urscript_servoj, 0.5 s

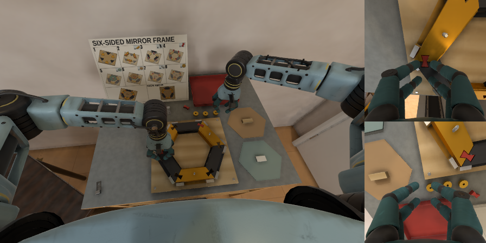R joints 88 48 -103 95 87 -76 -34, 495 -223 80, 0 0 -100, 15 99 0, 22, tips 19 -19 131, 19 19 131, -19 19 131, -19 -19 131. L joints 80 29 -103 117 -99 81 0, 316 59 50, -14 5 -99, 1 -100 -5, 18, tips 19 16 131, 19 -17 131, -19 -14 131, -19 14 131. Torso joints 751. Base. Head -5 58. Camera 123 -7 587, 53 -5 -85, -9 -100 0
servoj([1.5404, 0.8386, -1.7964, 1.6630, 1.5259, -1.3248, -0.5893]) # right
rq_move(205) # right
set_thumb([0.019, -0.019, 0.131]) # right
set_index([0.019, 0.019, 0.131]) # right
set_middle([-0.019, 0.019, 0.131]) # right
set_ring([-0.019, -0.019, 0.131]) # right
servoj([1.3919, 0.5093, -1.7957, 2.0412, -1.7218, 1.4159, -0.0004]) # left
rq_move(215) # left
set_thumb([0.019, 0.016, 0.131]) # left
set_index([0.019, -0.017, 0.131]) # left
set_middle([-0.019, -0.014, 0.131]) # left
set_ring([-0.019, 0.014, 0.131]) # left
set_torso([0.751])
set_base([0.000, 0.000, 0.0000])
set_head([-0.0882, 1.0118])

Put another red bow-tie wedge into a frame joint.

rq_move(204) # right
set_thumb([0.019, -0.019, 0.132]) # right
set_index([0.019, 0.019, 0.132]) # right
servoj([1.4117, 0.5211, -1.7763, 2.0543, -1.6948, 1.4348, -0.0053]) # left
rq_move(217) # left
set_thumb([0.019, 0.017, 0.131]) # left
set_index([0.019, -0.016, 0.131]) # left
set_middle([-0.019, -0.015, 0.131]) # left
set_ring([-0.019, 0.016, 0.131]) # left
set_base([0.000, 0.000, -0.0003])
